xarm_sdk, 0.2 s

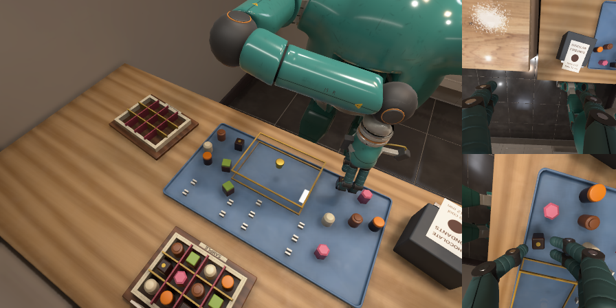R 375 71 55, 0 -1 -100, 96 29 0, 34, tips 0 -26 145, 12 25 146, -12 25 146. L 341 440 295, 0 0 -100, 0 -100 0, 126, tips 0 75 145, 12 -74 147, -12 -74 147. Base. Camera 816 25 614, -51 -32 -80, -52 85 -1
right.set_servo_cartesian([375.1, 70.9, 55.5, -179.8, 0.7, 106.9])
right.set_gripper_position(227)
right.move_thumb(0.0, -25.8, 145.3)
right.move_index(11.5, 25.1, 146.2)
right.move_middle(-11.5, 24.9, 146.5)
left.set_servo_cartesian([340.9, 439.8, 294.8, -180.0, 0.0, 0.1])
left.set_gripper_position(850)
left.move_thumb(0.0, 75.1, 145.4)
left.move_index(11.5, -74.1, 146.5)
left.move_middle(-11.5, -74.1, 146.5)
base.move(0.0, 0.0, 0.0)

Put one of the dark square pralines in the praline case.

right.set_servo_cartesian([375.1, 71.0, 53.5, -179.9, 0.3, 106.3])
right.set_gripper_position(173)
right.move_thumb(0.0, -18.8, 143.3)
right.move_index(11.5, 20.1, 145.2)
right.move_middle(-11.5, 19.9, 145.5)
left.set_servo_cartesian([341.0, 439.8, 294.8, -180.0, 0.0, 0.1])
base.move(-0.1, -0.1, 0.0)
